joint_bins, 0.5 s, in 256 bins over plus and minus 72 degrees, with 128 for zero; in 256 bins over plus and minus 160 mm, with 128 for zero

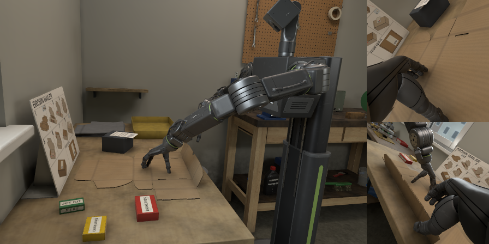R joints 11 63 -44 136 26 -35 40, 386 -119 888, 17 34 -93, 79 52 33, 44, tips 13 11 105, 18 68 105, 3 68 105, -10 68 102, -23 70 92. L joints 83 24 -119 84 46 -26 57, 572 29 813, 4 -3 -100, -80 60 -5, 81, tips 12 12 103, 18 -89 104, 3 -90 105, -11 -90 102, -24 -88 86. Torso joints 732. Base. Camera 717 1017 1221, -23 -95 -21, -97 22 5

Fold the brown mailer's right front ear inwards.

154 135 116 126 170 107 82 202 128 119 128 128 138 128 128 138 128 128 138 128 128 136 127 128 128 128 128 128 128 128 234 129 126 129 128 128 128 128 128 128 128 128 128 128 128 128 128 128 128 128
